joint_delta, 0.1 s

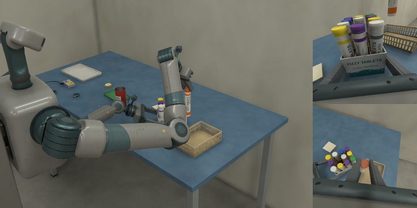R joints 68 8 -43 89 34 -100 -147, 788 -10 281, 59 17 -79, 28 -96 0, 28. L joints 21 17 -14 93 -131 46 -28, 766 147 38, 75 -54 -37, -58 -81 0, 109. Torso joints 762. Camera -250 -1165 1035, 52 71 -48, 79 -61 -4

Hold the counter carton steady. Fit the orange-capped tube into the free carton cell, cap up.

R545423478443465479553490 L500500500499501499499496
